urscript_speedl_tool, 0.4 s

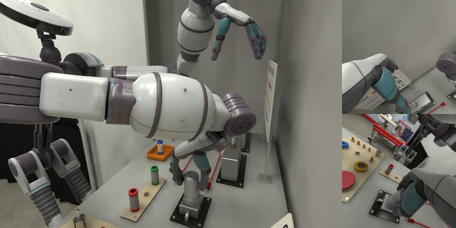R 44 365 495, 2 100 2, -86 1 51, 48, tips 21 24 153, 30 92 154, 6 92 155. L 217 1 669, 0 100 0, -88 0 47, 119, tips 22 14 152, 30 -130 154, 6 -130 154. Base. Camera 1334, -1 29 96, 100 4 0

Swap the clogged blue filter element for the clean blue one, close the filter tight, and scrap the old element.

speedl(in_tool([-0.001, -0.006, 0.001, -0.02, 0.00, -2.06]), a=5) # right
rq_move(153) # right
set_thumb([0.000, 0.000, 0.000]) # right
set_index([0.000, 0.000, 0.000]) # right
set_middle([0.000, 0.000, 0.000]) # right
speedl(in_tool([0.000, 0.000, 0.000, 0.00, 0.00, 0.00]), a=5) # left
rq_move(0) # left
set_thumb([0.000, 0.000, 0.000]) # left
set_index([0.000, 0.000, 0.000]) # left
set_middle([0.000, 0.000, 0.000]) # left
set_base([0.000, 0.000, 0.000])
